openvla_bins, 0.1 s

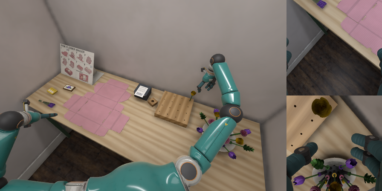R 416 -43 899, 3 64 77, 93 -31 22, 50, tips 0 -34 146, 12 33 147, -12 33 147. L -560 109 701, -31 7 95, 95 -4 32, 126, tips 0 75 145, 12 -74 147, -12 -74 147. Base. Camera 898, -2 -64 -76

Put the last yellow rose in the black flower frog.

118 123 135 126 118 119 101 128 128 128 128 128 128 128 128 128 128 128 128 128 128 128 255 128 128 128 128 128 128 128 128 128 128 128 128
